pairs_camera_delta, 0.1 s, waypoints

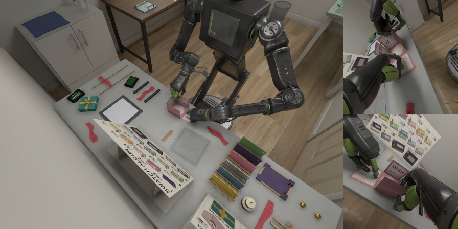R 40 -96 989, -8 66 75, -61 56 -56, 18, tips 17 18 107, 18 59 108, 6 44 73, -10 40 66, -21 39 59. L 136 34 970, -6 52 85, 84 48 -23, 0, tips 33 -78 95, 29 -110 121, 5 -40 64, -10 -37 58, -22 -38 54. Base. Camera 838, -3 -55 -84

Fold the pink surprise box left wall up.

R: position x=+0 y=+1 z=+1 rotation rx=-0.1 ry=+0.0 rz=+0.0 grip=-1 thumb thumb_x=+0 thumb_y=+0 thumb_z=+0 index index_x=+0 index_y=-4 index_z=+0 middle middle_x=+0 middle_y=+0 middle_z=+1 ring ring_x=+0 ring_y=+0 ring_z=+0 little little_x=+0 little_y=+0 little_z=-1 | L: position x=+3 y=+3 z=+5 rotation rx=-0.9 ry=+1.2 rz=-0.6 thumb thumb_x=+0 thumb_y=+0 thumb_z=+1 index index_x=+0 index_y=+10 index_z=+3 middle middle_x=+0 middle_y=+0 middle_z=+0 ring ring_x=+0 ring_y=+0 ring_z=+0 little little_x=+1 little_y=+1 little_z=+1 | base forward=+0 left=+0 turn_left=+0.0
